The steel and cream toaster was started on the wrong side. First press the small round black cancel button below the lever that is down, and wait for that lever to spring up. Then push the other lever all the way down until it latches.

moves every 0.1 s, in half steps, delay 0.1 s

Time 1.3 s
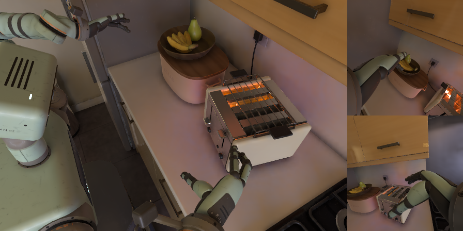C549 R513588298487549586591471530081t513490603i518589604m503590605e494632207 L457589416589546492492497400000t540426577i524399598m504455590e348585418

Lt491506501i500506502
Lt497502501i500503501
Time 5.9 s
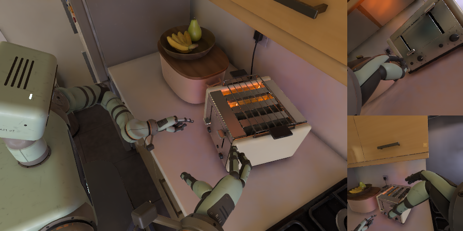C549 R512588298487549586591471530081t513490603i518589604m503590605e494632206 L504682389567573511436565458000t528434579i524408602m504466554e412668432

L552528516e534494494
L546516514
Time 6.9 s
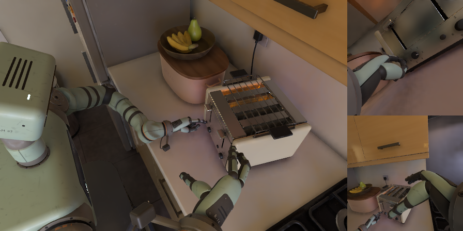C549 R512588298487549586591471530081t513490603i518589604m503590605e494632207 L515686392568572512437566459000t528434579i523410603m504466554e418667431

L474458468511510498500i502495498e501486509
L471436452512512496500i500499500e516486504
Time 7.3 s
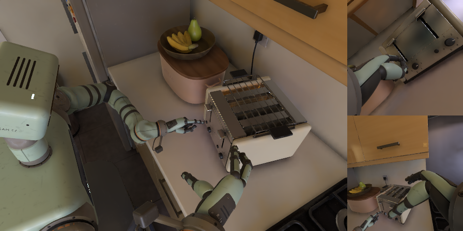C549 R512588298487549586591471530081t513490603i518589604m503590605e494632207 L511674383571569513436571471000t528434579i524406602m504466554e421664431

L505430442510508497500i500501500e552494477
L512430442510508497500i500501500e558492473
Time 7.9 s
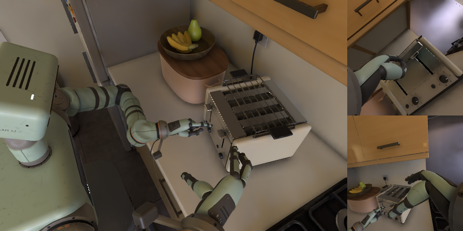C549 R513588298487549586591471530081t513490603i518589604m503590605e494632207 L518654364574565513436576485000t528434579i524408602m504466554e440660421

L529480475508506497500
L525494486506506496500
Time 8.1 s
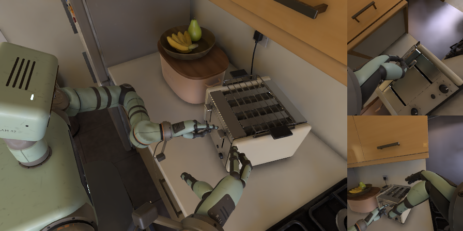C549 R513588298487549586591471530081t513490603i518589604m503590605e494631207 L521652361575564514437577489000t528434579i524408602m504466554e444658419

L512498496
L502498501
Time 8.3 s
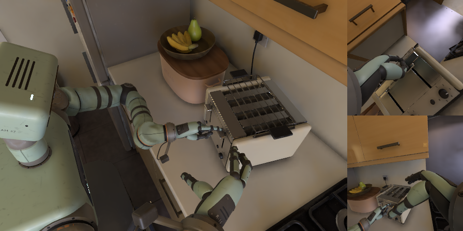C549 R513588298487549586591471530081t513490603i518589604m503590605e494632207 L523652360576563513437577491000t528434579i524408602m504466554e445657419

hold
hold
L496514500
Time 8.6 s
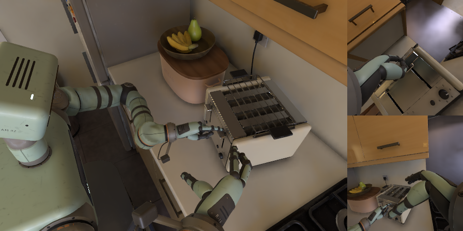C549 R513588298487549586591471530081t513490603i518589604m503590605e494632207 L524652360576563513437577491000t528434579i524408602m504466554e445657419

L495532502
L495540502e489512502
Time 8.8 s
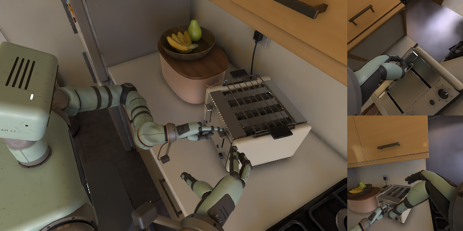C549 R513588298487549586591471530081t513490603i518589604m503590605e494632207 L523654360576563513437577491000t528434579i524408602m504466554e443659419

L496546500e490512503
L497554501e489516500
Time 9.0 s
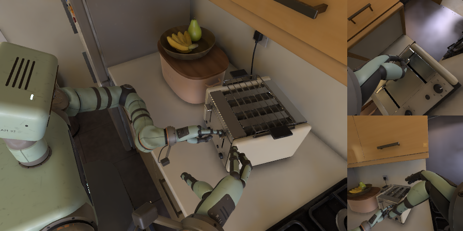C549 R512588298487549586591471530081t513490603i518589604m503590605e494632207 L523659360577563513438578491000t528434579i524403600m504466554e442660419

L499558502i500505502
L499558502i500508503
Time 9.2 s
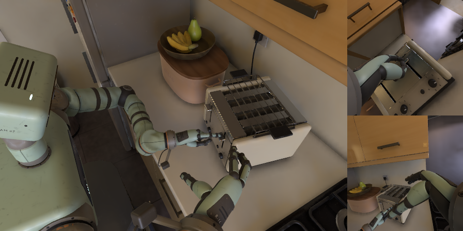C549 R512588298487549586591471530081t513490603i518589604m503590605e494632207 L523665360577562513438578491000t528434579i525400598m504466554e441662419

L499554502i500510505
L499546502i500513506
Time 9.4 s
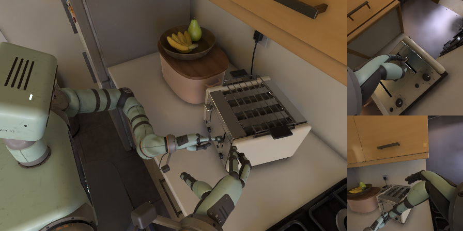C549 R512588298487549586591471530081t513490603i518589604m503590605e494632207 L523670360577562513439578491000t528434579i525397597m504466554e439665419

L500536500i499515507e499504497
L502526501i499521509e501500498
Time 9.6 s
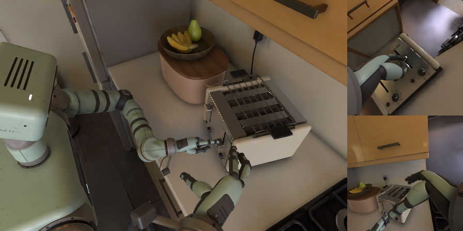C549 R512588298487549586591471530081t513490603i518589604m503590605e494632207 L523674360578562513439579491000t528434579i525395596m504466554e439665418

L502516501i499522509
Li500513504
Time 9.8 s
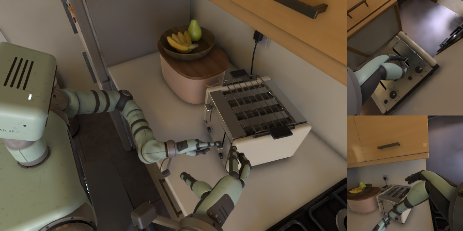C549 R513588298487549586591471530081t513490603i518589604m503590605e494632207 L523676360577562513439578491000t528434579i524404600m504466554e439666418

Li499513504
Li499514504
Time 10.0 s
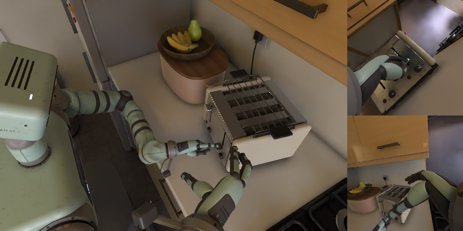C549 R513588298487549586591471530081t513490603i518589604m503590605e494632207 L523676360577562513439578491000t528434579i524405601m504466554e439666418

hold
L497500501
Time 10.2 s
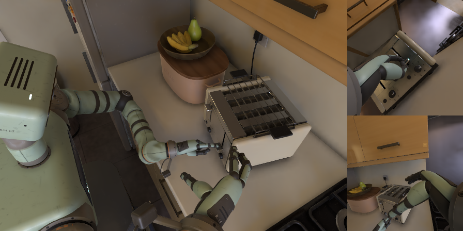C549 R512588298487549586591471530081t513490603i518589604m503590605e494632207 L523676360577562513439578491000t528434579i524405601m504466554e439666418

L487484499i499515504
L472466495
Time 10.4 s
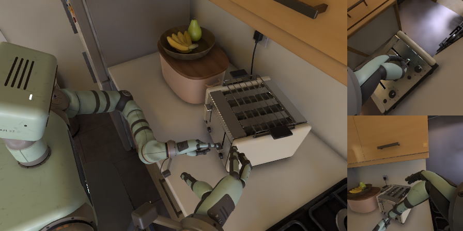C549 R513588298487549586591471530081t513490603i518589604m503590605e494632207 L522675360577563513438578491000t528434579i524409602m504466554e439666418

L445454487i499513503e490504505
L423448483i500501501e484514502
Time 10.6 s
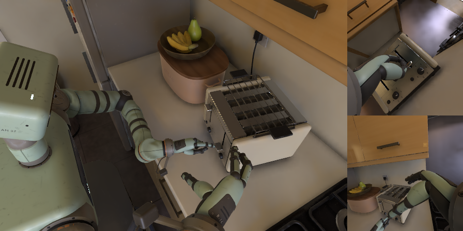C549 R513588298487549586591471530081t513490603i518589604m503590605e494632207 L517671358576563513437577491000t528434579i523419604m504466554e437666419

L413454481i500493499e479526494
L417466481i501490498e479532488
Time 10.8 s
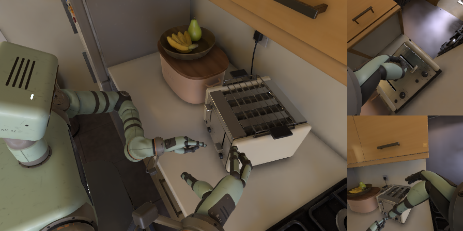C549 R513588298487549586591471530081t513490603i518589604m503590605e494632207 L508666356576563513437577491000t528434579i524417605m504466554e435669418

L431476484i501491497e482530486
L446484490e486524486
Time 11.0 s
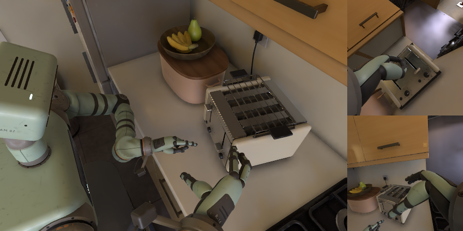C549 R512588298487549586591471530081t513490603i518589604m503590605e494632207 L500663354576563513437577491000t528434579i524411603m504466554e433672417

L470490495i500497499
L488494497
